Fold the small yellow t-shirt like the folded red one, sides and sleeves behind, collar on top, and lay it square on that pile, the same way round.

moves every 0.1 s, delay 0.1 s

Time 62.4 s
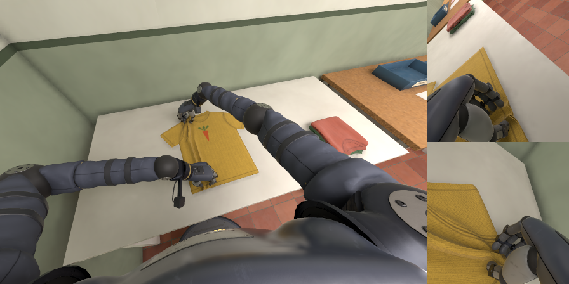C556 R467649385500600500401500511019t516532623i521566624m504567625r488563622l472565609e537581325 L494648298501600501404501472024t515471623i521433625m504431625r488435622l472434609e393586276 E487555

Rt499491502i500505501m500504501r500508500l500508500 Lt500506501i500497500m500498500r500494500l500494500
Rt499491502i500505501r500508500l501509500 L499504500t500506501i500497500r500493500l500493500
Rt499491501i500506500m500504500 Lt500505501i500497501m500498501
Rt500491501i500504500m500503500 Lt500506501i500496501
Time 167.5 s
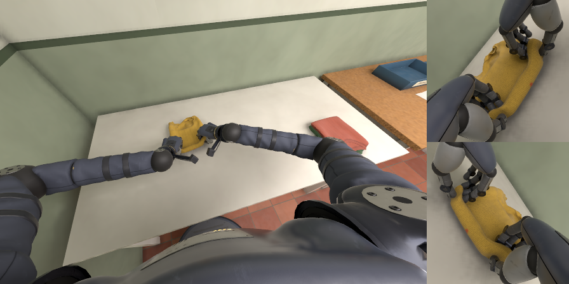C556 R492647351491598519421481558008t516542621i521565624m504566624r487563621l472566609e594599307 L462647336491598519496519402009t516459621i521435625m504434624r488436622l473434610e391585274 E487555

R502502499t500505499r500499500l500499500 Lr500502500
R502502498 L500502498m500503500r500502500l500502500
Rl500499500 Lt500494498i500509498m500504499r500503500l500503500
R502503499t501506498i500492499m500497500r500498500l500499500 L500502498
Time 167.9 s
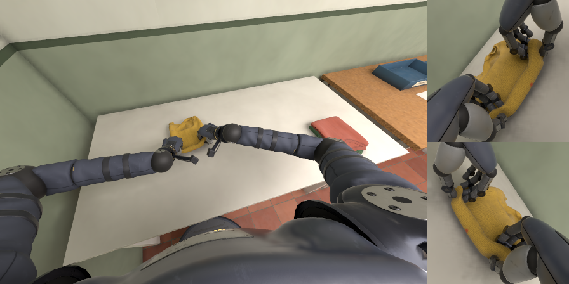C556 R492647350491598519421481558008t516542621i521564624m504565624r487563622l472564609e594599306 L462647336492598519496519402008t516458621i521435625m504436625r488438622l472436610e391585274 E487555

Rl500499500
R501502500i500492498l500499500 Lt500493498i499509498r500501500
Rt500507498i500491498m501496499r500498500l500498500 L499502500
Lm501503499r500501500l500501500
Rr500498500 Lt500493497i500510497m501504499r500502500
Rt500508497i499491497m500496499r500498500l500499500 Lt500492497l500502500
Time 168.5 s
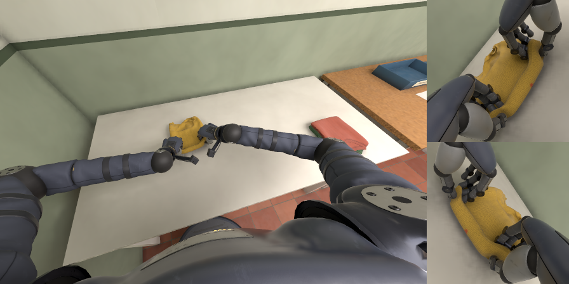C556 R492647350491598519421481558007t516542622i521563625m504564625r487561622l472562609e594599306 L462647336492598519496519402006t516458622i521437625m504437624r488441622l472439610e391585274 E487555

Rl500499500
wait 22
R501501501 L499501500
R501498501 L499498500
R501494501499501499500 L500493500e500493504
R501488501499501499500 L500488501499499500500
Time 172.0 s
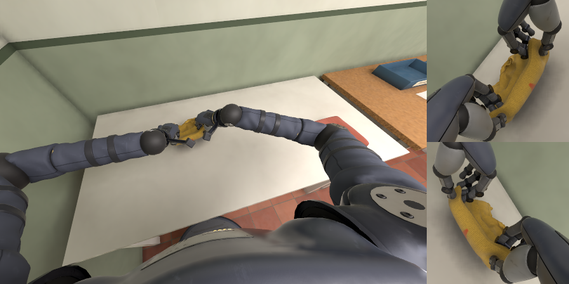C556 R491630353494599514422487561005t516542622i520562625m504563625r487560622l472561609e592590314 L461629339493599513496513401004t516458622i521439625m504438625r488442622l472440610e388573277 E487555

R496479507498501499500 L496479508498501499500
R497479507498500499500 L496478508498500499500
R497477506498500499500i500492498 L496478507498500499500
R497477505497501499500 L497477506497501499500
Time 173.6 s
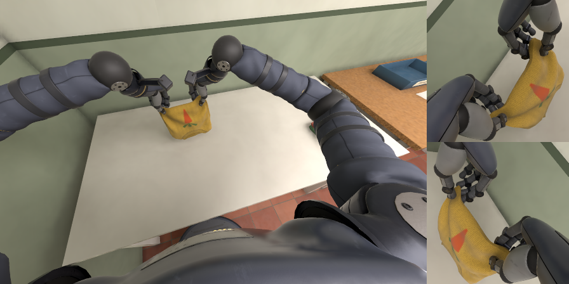C556 R490590355501600500430500571005t516541622i521561625m504562625r487558622l472559609e582570326 L458590345500600499484499401004t517458622i521439625m504439625r488444622l472442610e386550278 E487555

R504480488500503500500 L503480492500504500500
R504481488500503500500 L503481491500503500500
R504484490500503499500 L503484492499502500500
R503488491500502499500 L502488494499502500500
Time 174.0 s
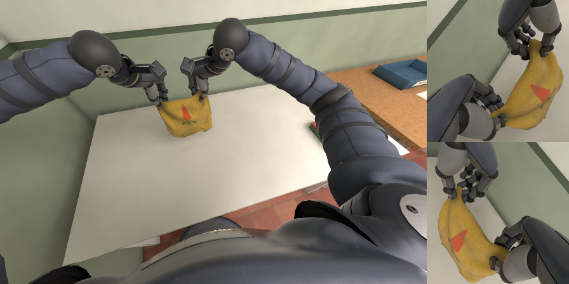C556 R491581350500600500433500575005t516541622i521561625m504562625r487558622l472559609e581565327 L459581342500600500479500402004t517458622i521439625m504439625r488444622l472442610e385546277 E487555

R502492494 L502492496500502500500
R501495496500501500500 L501496497
L501498498
hold
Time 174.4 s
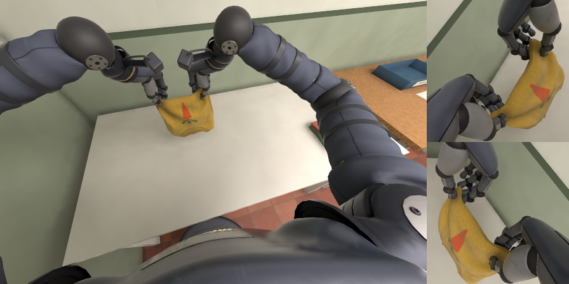C556 R492577347501600500435501576005t516541622i521561625m504562625r487558622l472559609e581563327 L460577340500600499477499403004t517458622i521439625m504439625r488444622l472442610e385544277 E487555

hold
hold
hold
hold
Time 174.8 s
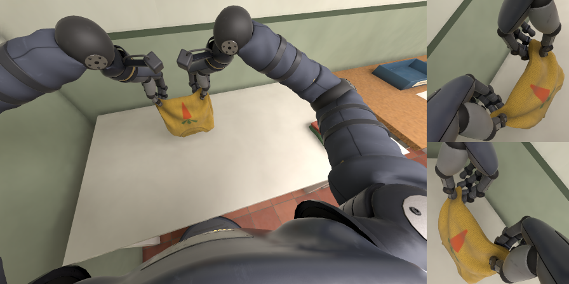C556 R492577347501600500435501576005t516541622i521561625m504562625r487558622l472559609e581563327 L460577339500600499477499403004t517458622i521439625m504439625r488444622l472442610e385544277 E487555

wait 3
R500499500
hold
E497500
E480498
E451494
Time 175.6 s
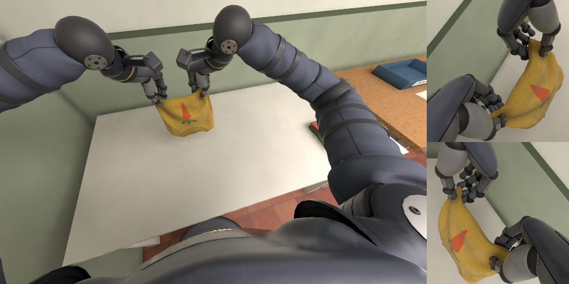C556 R491577347501600500435501576005t516541622i521561625m504562625r487558622l472559609e580563328 L459577339500600499478499403004t517458622i521439625m504439625r488444622l472442610e385544276 E486555

E417489
E388485
E371483
E368483
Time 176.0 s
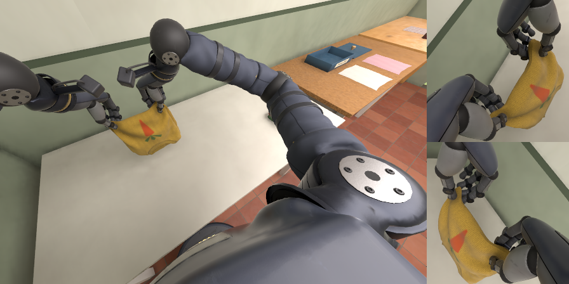C553 R451578335501600500412501547005t516541622i521561625m504562625r487558622l472559609e540564348 L424578316500600499514499401004t517458622i521439625m504439625r488444622l472442610e377545230 E465553

E382485
E409489
E445493
hold
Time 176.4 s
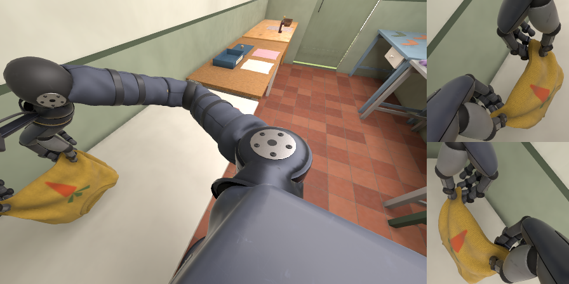C549 R408579297501600500400501500005t516541622i521561625m504562625r487558622l472559609e480565351 L393579268500600499559499419004t517458622i521439625m504439625r488444622l472442610e392546170 E437549

hold
hold
hold
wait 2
B499500500
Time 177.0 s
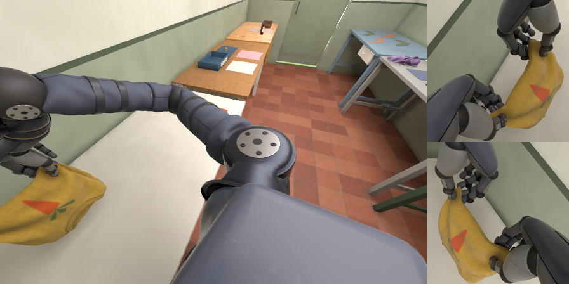C549 R404579291501600501400501495005t516541622i521561625m504562625r487558622l472559609e474565350 L391579261500600499563499423004t517458622i521439625m504439625r488444622l472442610e395547164 E434549

B491500500
B477500500
B462500500
B452500500
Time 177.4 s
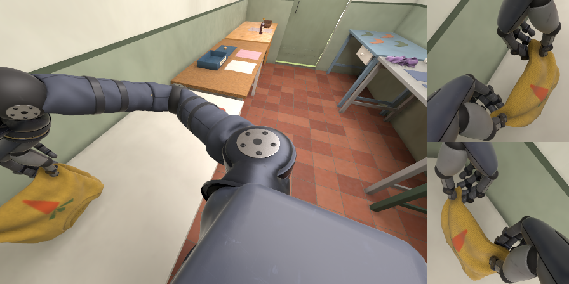C549 R405580291502600500400502495005t516541622i521561625m504562625r487558622l472559609e474565350 L392580261501600499563498423004t517458622i521439625m504439625r488444622l472442610e396546164 E434549

B447500500
B448500500
B456500500
B469500500
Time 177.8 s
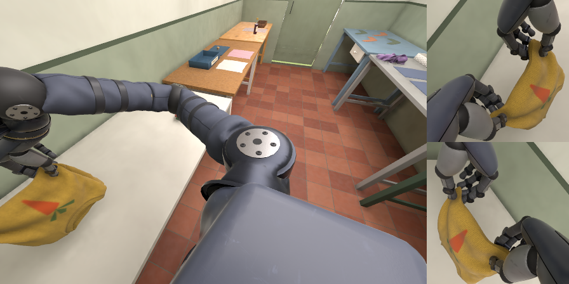C549 R404579292500600501400500495005t516541622i521561625m504562625r487558622l472559609e470565352 L391579261500600499563500423004t517458622i521439625m504439625r488444622l472442610e391547165 E434549

B484500499
B496500497
B501500493
B501500486
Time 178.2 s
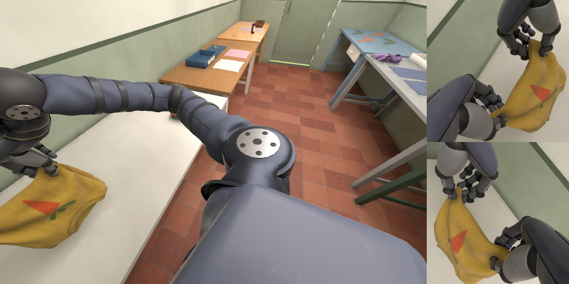C549 R404579291501600501400501495005t516541622i521561625m504562625r487558622l472559609e473565350 L391579261500600499563499423004t517458622i521439625m504439625r488444622l472442610e395547164 E434549

B500500478
R503499500 B500500471
R503499501 B500500465
L500500501 B500500460
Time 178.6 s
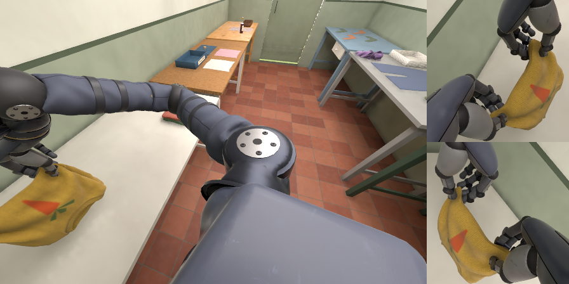C549 R404579292501600501400501495005t516541622i521561625m504562625r487558622l472559609e472565350 L391579261500600499563499423004t517458622i521439625m504439625r488444622l472442610e396547162 E434549

B500500454
L500500501 B500500448
B500500442
B500500438
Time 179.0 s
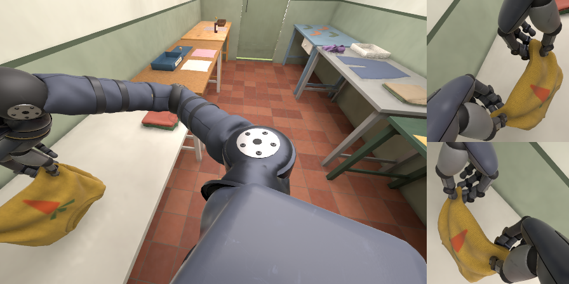C549 R404579292501600501400501495005t515541622i521561625m504562625r487558622l472559609e471565349 L391579262501600499563499423004t517458622i521439625m504439625r488444622l472442610e397547161 E434549

R501500501 B500500434
B500500430
B500500426
B500500423
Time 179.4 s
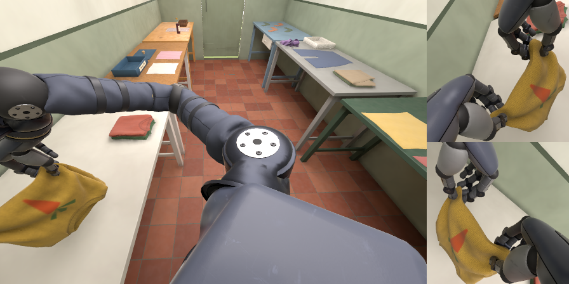C549 R405579292501600501400501495005t515541622i521561625m504562625r487558622l472559609e471565349 L391579262501600499563499423004t517458622i521439625m504439625r488444622l472442610e397547161 E434549

L501499501 B500500420
B500500418
B500500417
B500500417
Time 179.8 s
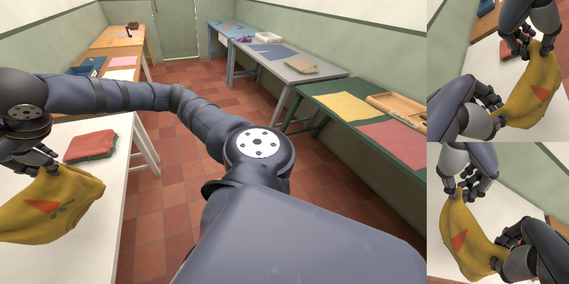C549 R404579292501600500400501495005t515541622i521561625m504562625r487558622l472559609e470565349 L391579262501600499563499423004t517458622i521439625m504439625r488444622l472442610e397547160 E434549

R501499500500501500500 B500500416
B500500416
B500500417
B500500419
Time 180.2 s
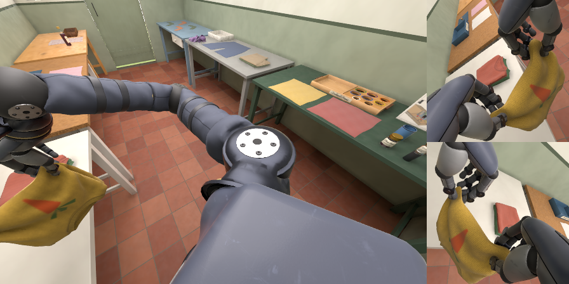C549 R405579292501600500400501495005t515541622i521561625m504562625r487558622l472559609e470565349 L391579262501600499563499423004t517458622i521439625m504439625r488444622l472442610e397546160 E434549

B500500421
B500500424
B500500427
B500500430
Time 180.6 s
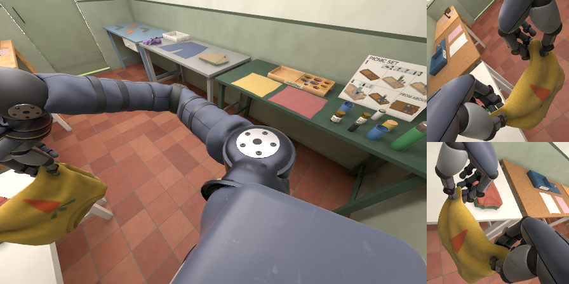C549 R405579292501600500400501495005t515541622i521561625m504562625r487558622l472559609e471565349 L391579262501600499563499423003t517458622i521439625m504439625r488444622l472442610e397546161 E434549

B500500434
B500500439
R500500499 B500500444
L500500498 B500500449
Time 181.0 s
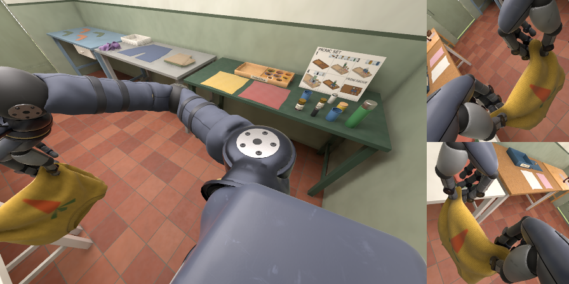C549 R405579292501600500400501495005t515541622i521561625m504562625r487558622l472559609e471565349 L391579262500600499563499423003t517458622i521439625m504439625r488444622l472442610e397546162 E434549

B500500455
B500500461
B500500467
R499499499 B500500474
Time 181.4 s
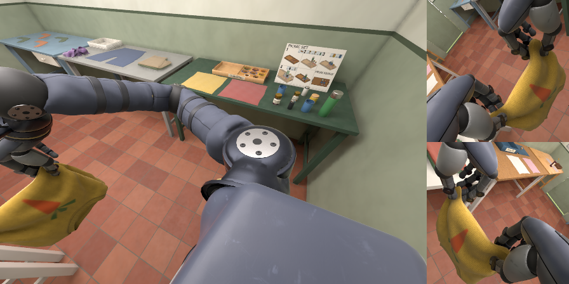C549 R404579292501600500400501495005t515541622i521561625m504562625r487558622l472559609e472565349 L391579261500600499563499423003t517458622i521439625m504439625r488444622l472442610e396547162 E434549

R499499499500499500500 B500500481
B500500487
R500500499 L500500498 B500500493
B502500499
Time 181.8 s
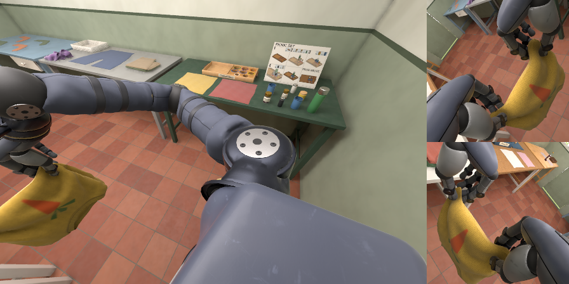C549 R404579292501600500400501495005t515541622i521561625m504562625r487558622l472559609e473565350 L391579261500600499563499423003t517458622i521439625m504439625r488444622l472442610e395547164 E434549

B507500501
B513500501
B519500500
B526500500
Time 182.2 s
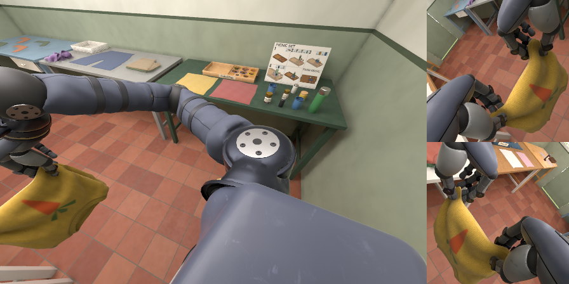C549 R404579292501600500400501495005t515541622i521561625m504562625r487558622l472559609e474566350 L391579261500600499563499423003t517458622i521439625m504439625r488444622l472442610e396547164 E434549

B532500500
B537500501
B542500501
L499500500 B548500500
